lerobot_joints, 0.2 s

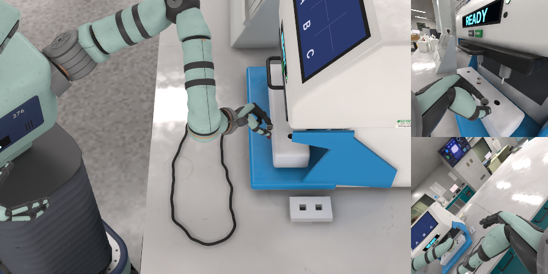R joints 71 78 -13 125 -92 60 -83, 421 -93 398, -13 98 -13, 94 8 -33, 81, tips 13 -10 103, 18 89 104, 3 90 105. L joints 125 81 -128 109 -158 115 -26, 532 478 148, 63 41 -66, 55 -83 1, 7, tips 13 -24 105, 13 -50 105, 5 -36 61. Torso joints 189. Camera 1123 -269 1364, -45 40 -80, 70 72 -3
{"right_j1.pos": 70.6, "right_j2.pos": 77.7, "right_j3.pos": -13.4, "right_j4.pos": 125.5, "right_j5.pos": -92.0, "right_j6.pos": 60.2, "right_j7.pos": -82.8, "right_grip.pos": 100, "right_thumb_x.pos": 12.6, "right_thumb_y.pos": -10.3, "right_thumb_z.pos": 103.3, "right_index_x.pos": 17.8, "right_index_y.pos": 89.0, "right_index_z.pos": 104.3, "right_middle_x.pos": 3.4, "right_middle_y.pos": 89.6, "right_middle_z.pos": 105.3, "left_j1.pos": 125.0, "left_j2.pos": 80.5, "left_j3.pos": -128.5, "left_j4.pos": 109.3, "left_j5.pos": -158.4, "left_j6.pos": 115.3, "left_j7.pos": -25.9, "left_grip.pos": 8, "left_thumb_x.pos": 12.8, "left_thumb_y.pos": -23.7, "left_thumb_z.pos": 104.8, "left_index_x.pos": 13.1, "left_index_y.pos": -49.6, "left_index_z.pos": 105.5, "left_middle_x.pos": 4.9, "left_middle_y.pos": -36.5, "left_middle_z.pos": 60.8, "t1.pos": 189.2}

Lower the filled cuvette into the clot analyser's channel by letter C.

{"right_j1.pos": 70.7, "right_j2.pos": 77.7, "right_j3.pos": -13.5, "right_j4.pos": 125.4, "right_j5.pos": -92.0, "right_j6.pos": 60.2, "right_j7.pos": -82.8, "right_grip.pos": 100, "right_thumb_x.pos": 12.6, "right_thumb_y.pos": -10.3, "right_thumb_z.pos": 103.3, "right_index_x.pos": 17.8, "right_index_y.pos": 89.0, "right_index_z.pos": 104.3, "right_middle_x.pos": 3.4, "right_middle_y.pos": 89.6, "right_middle_z.pos": 105.3, "left_j1.pos": 122.5, "left_j2.pos": 81.6, "left_j3.pos": -127.6, "left_j4.pos": 103.3, "left_j5.pos": -157.7, "left_j6.pos": 110.1, "left_j7.pos": -28.0, "left_grip.pos": 5, "left_thumb_x.pos": 12.9, "left_thumb_y.pos": -25.5, "left_thumb_z.pos": 104.5, "left_index_x.pos": 13.1, "left_index_y.pos": -48.2, "left_index_z.pos": 105.0, "left_middle_x.pos": 4.9, "left_middle_y.pos": -36.3, "left_middle_z.pos": 60.5, "t1.pos": 189.2}
